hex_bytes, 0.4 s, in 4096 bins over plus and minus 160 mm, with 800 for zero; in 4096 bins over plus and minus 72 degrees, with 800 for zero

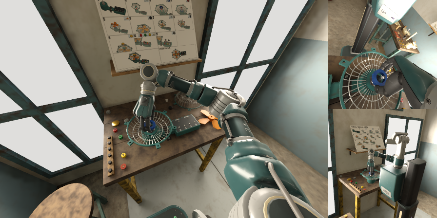R -73 381 332, -1 100 1, -25 0 -97, 45, tips 15 15 125, 23 76 126, 6 75 125, -10 42 56, -22 42 51. Base. Head -21 43. Camera 498, -1 66 75, 100 2 0

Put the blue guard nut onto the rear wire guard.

7F57EC843800800800AFA800800800800800800800800800800800800800800800800800800800800
